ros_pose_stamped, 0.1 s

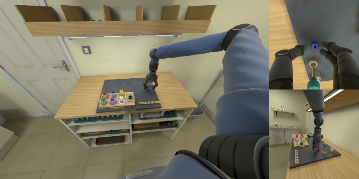R 751 -430 65, 1 2 -100, 46 89 2, 38, tips 0 -31 177, 15 30 178, -15 30 178. Base. Head -20 41. Camera 136 -37 673, 70 -26 -66, -34 -94 0
pose: {position: {x: 0.7514, y: -0.4300, z: 0.0649}, orientation: {x: 0.237, y: 0.971, z: 0.011, w: 0.001}}
gripper: {position: 0.0384}
thumb: {thumb_x: 0.0000, thumb_y: -0.0312, thumb_z: 0.1766}
index: {index_x: 0.0152, index_y: 0.0296, index_z: 0.1777}
middle: {middle_x: -0.0152, middle_y: 0.0298, middle_z: 0.1776}
base: {forward: 0.0000, left: 0.0000, turn_left: 0.000}
head: {pan: -0.352, tilt: 0.718}

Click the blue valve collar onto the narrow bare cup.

pose: {position: {x: 0.7531, y: -0.4302, z: 0.0553}, orientation: {x: 0.237, y: 0.971, z: 0.011, w: 0.001}}
gripper: {position: 0.0301}
thumb: {thumb_x: 0.0000, thumb_y: -0.0262, thumb_z: 0.1766}
index: {index_x: 0.0152, index_y: 0.0256, index_z: 0.1777}
middle: {middle_x: -0.0152, middle_y: 0.0258, middle_z: 0.1776}
base: {forward: 0.0000, left: 0.0001, turn_left: 0.000}
